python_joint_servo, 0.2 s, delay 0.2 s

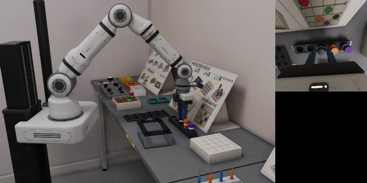R joints -8 39 99 0 43 -16, 608 79 916, -1 0 -100, 41 -91 0, 36. Torso joints 530. Base. Camera 554 -1178 1410, -12 95 -28, 99 12 -3
arm.servo_j([-0.143, 0.676, 1.732, 0.003, 0.742, -0.287])
arm.gripper.move(0.036)
torso.move(0.530)
base.move(0.000, 0.000, 0.000)

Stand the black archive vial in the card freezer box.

arm.servo_j([-0.142, 0.687, 1.733, 0.003, 0.730, -0.288])
